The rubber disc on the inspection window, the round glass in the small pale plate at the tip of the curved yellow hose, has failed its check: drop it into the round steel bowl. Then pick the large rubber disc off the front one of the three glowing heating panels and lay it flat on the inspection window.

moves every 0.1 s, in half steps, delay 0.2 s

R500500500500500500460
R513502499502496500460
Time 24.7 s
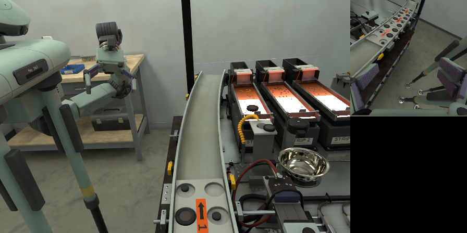C528 R444564416513558419408476469120e420598521

R531506500504492501460
R558510498505486503460
R581516496507480504460
R598518496509476504460e516474485
R602518495511474505460
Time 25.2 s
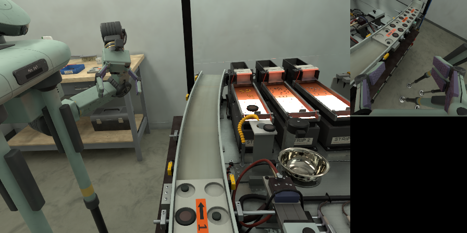C528 R452566416517560422411475461095e420596520

R608518496511472507468
R606518496511472505500
R608520496509472504500e526464469
R609520494509472504500
R606520496509474504500
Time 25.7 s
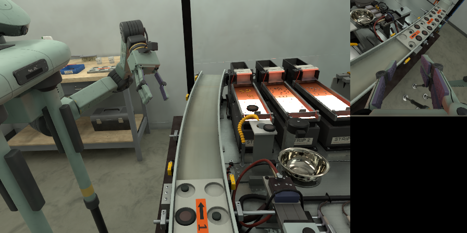C528 R480571414530569434424476440050e425587515

R606518496512474503500
R608518496512474503500
R609518494510474502500e536470445
R609518494508474502500e537478441
R607518494508476502500e537478435
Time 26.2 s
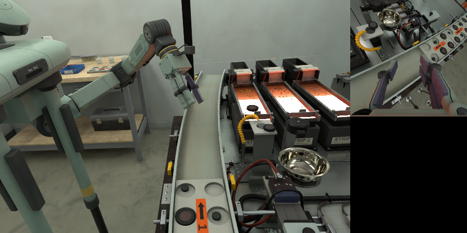C528 R507576413540576448440479423050e433578505

R604518495507478504500e536480431
R607518494508480502500e538482421
R607522494508484502500
R607526492506486501500
R599528490504488499500
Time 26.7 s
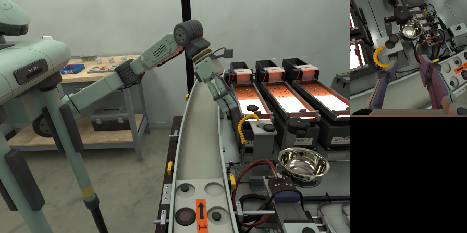C528 R535581412545581462457482412050e443573487

R596532489502490499500
R579530491
R558526492
R532516496
R513506497
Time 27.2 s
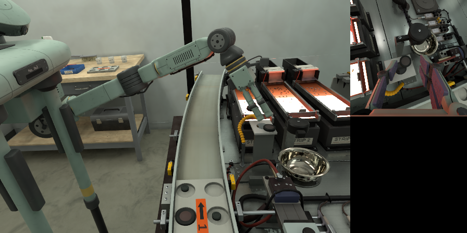C528 R558589410546583467463484408050e451572460

hold
hold
R502502500
R504512501
R504524499
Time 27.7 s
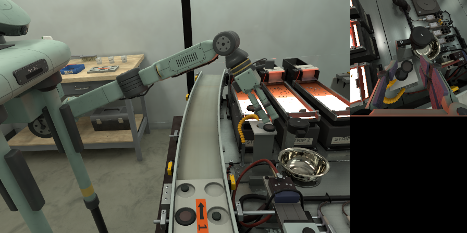C528 R561590409547582467463484408050e452572454

R507532498
R507530498
R507524496
R505518497
R503510497
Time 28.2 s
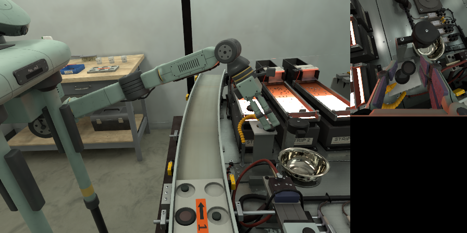C528 R562596409547582468464485408050e453575456

hold
hold
hold
R500500500502500500475
hold
hold
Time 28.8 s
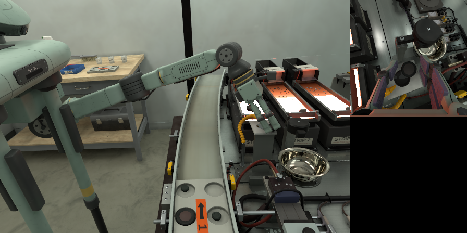C528 R563598408547582468464485408050e453577455

hold
hold
hold
hold
hold
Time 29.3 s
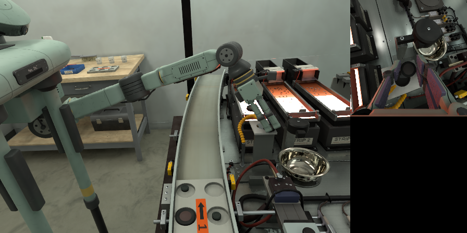C528 R563598408547582468464485408035e453576455

hold
hold
R495484503
R490470508
R487462509
R487468509
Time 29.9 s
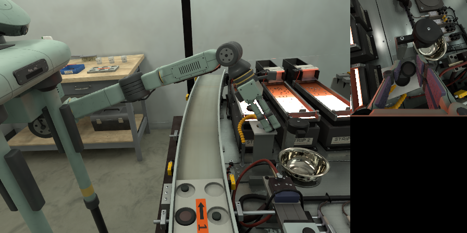C528 R563597408547582468464485408034e453576455

R493480504
hold
hold
hold
R497502487499492498500
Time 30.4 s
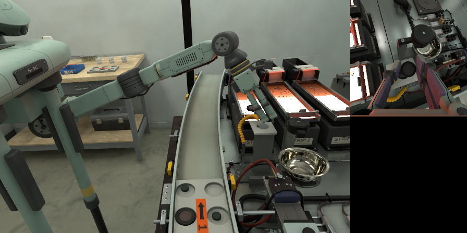C528 R560590410547582468464485408034e452573456

R493502469498486493500
R492508449497478489500
R494512435493474486500
R497522421491468485500
R506528419494468484500
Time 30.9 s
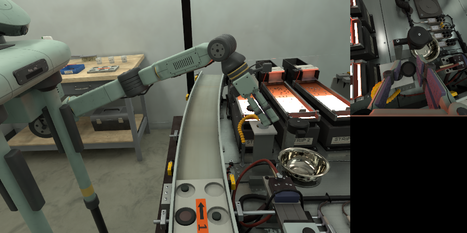C528 R559591404553580472472485405034e451574460

R523538417494468484500
R542546424493470486500
R555552444495478488500
R560550466498486491500
R550538490499492496500
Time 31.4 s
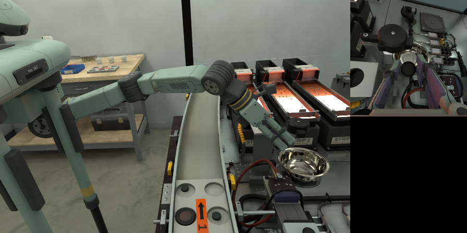C528 R563600384569571484497482402034e453576450

R535524501
R519510505
hold
hold
hold
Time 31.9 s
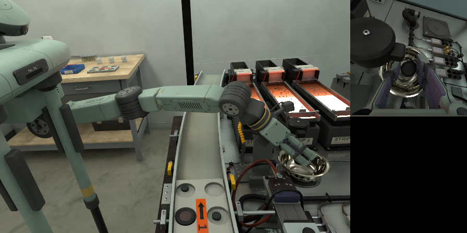C528 R574608380572568488503480402034e453583432

hold
R500500500500500500514
R500500500500500500513
hold
hold
hold
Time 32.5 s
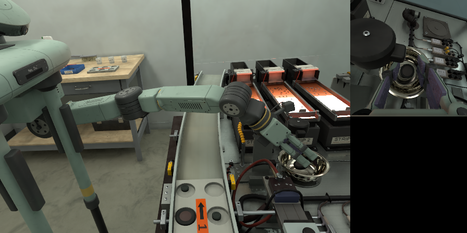C528 R574608380573568489503481402042e453583432

hold
hold
hold
R483488502
R463472507
R442452525501500502500
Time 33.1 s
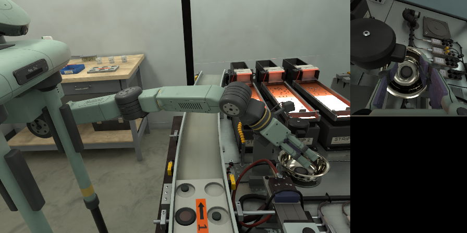C528 R574608380573568489503481402047e453583432

R436440540500498506513
R448434561501498511500e490462574
R467438580503498513500
R487450600502498515500
R499460609502496515500
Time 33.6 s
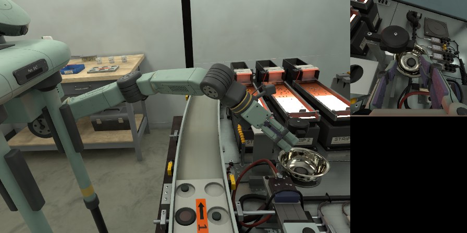C528 R562596387571570490504481402055e452574452

R505474613502496515500
R507484613503498513500
R507494619503498511500
R506500617503498511500
R502508616501498511500
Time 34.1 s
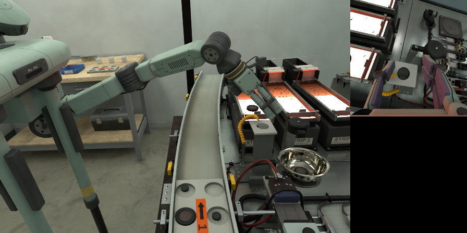C528 R561587415562578493509484402060e450569463

R500514614502498509500
R502522616502496509500
R501528610502498509500
R506542600502498507500
R510554585502498507500
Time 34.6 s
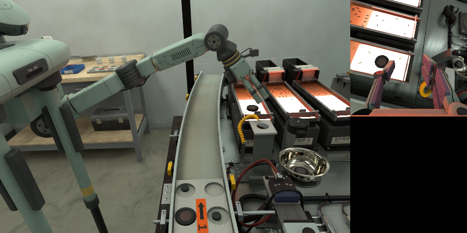C528 R562589445555583495512487402060e447570474

R514552551
R513544524
R509526506
hold
R500500500
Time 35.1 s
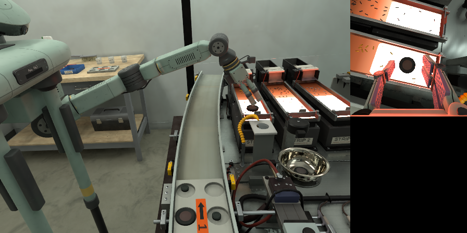C528 R564601463551586497513488402060e448576479

hold
R500502500
R504514499
R508526500
R510530501
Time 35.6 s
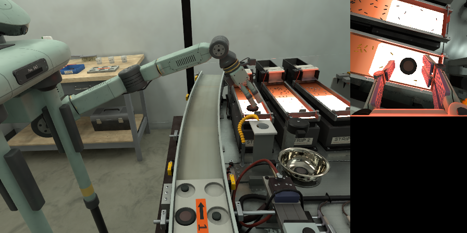C528 R565603463551586497513489402060e448576479

R510522501
R504512499
hold
hold
hold
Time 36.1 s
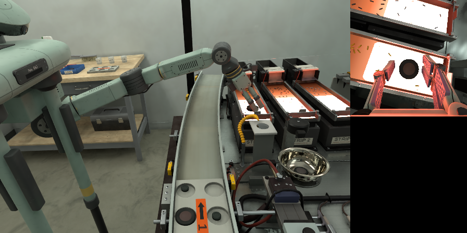C528 R566608463551586497513489402060e449579478

R502500500500500500475
hold
R500500500
hold
hold
hold
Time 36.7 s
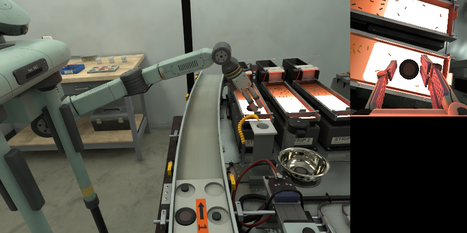C528 R566608463551586497513489402048e449579478

hold
hold
hold
hold
R496490499
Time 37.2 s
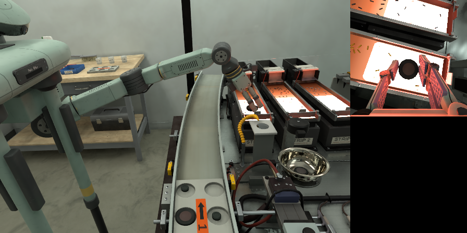C528 R566608463551586497513489402044e449579478

R492476500
R485462500
R483456502
R487462501
R489474501
R494486499
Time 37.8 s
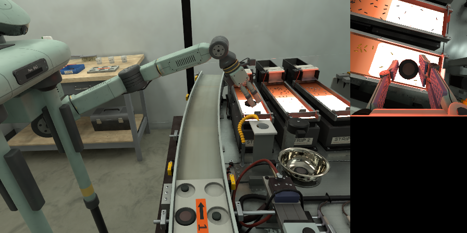C528 R564601463551586497513489402044e447576479

hold
hold
hold
R500488485500502500500
R499474465500506500500
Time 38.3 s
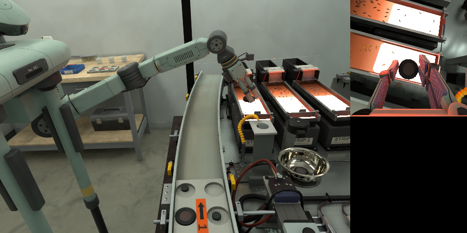C528 R563598463551586497513489402044e447574480

R496464435500510500500
R494464416500514500500
R494466402500516500500
R494472393500518500500
R494480391500518500500
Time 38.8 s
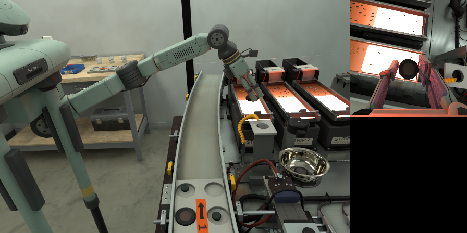C528 R562591449551586493505489401044e448571473

R495486389500518500500
R496494400500516498500
R497500404500516498500
R499512423500512500500
R501522440500508500500
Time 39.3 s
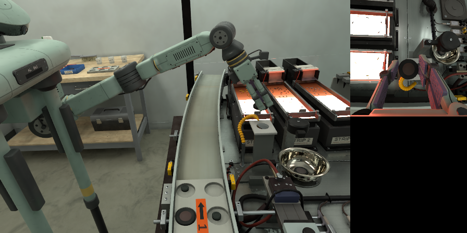C528 R560587422549586485490489401044e450568457

R504530468500506500500
R505534487
R503532497
R500528500
R499520504
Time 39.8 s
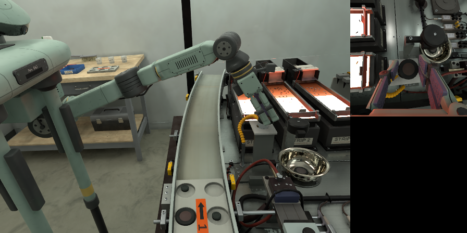C528 R561594411548586483484489402044e451571451

R499516506
R496510507
R496506507
R497502503
R500502502500500502500
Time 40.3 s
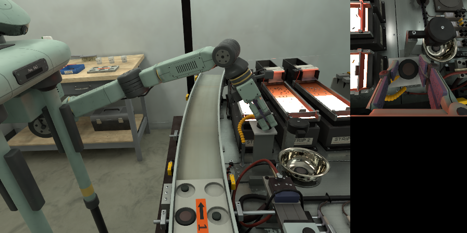C528 R560598412548586483484489402044e452573456

hold
hold
R500500500500500500515
R500500500500500500509
hold
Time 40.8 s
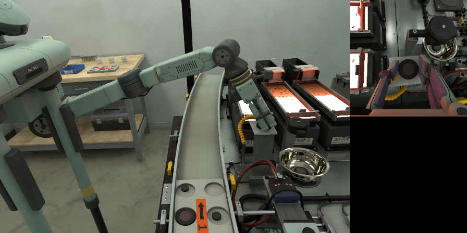C528 R560598412548586482484489402044e452574457

hold
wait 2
R497484503
R492466506500500500521
R491444512500500498500
R487432517502500499500
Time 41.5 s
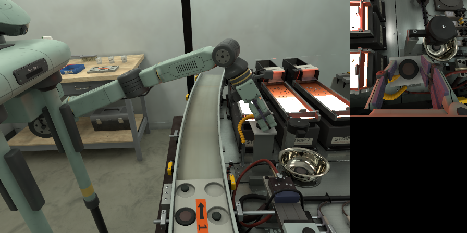C528 R560597413548586482484489402054e452573457

R475436518502500499500
R457448516504500499500e484482548
R435472511504500499500
R423488503504502499500
R430500501
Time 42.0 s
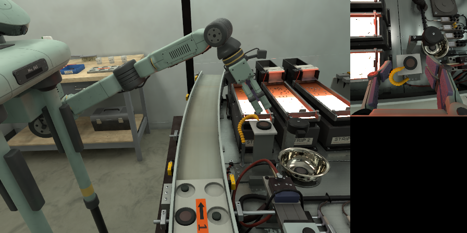C528 R554582416549586484484491402074e449566461

R449504499501500502500
R473506499
hold
hold
hold
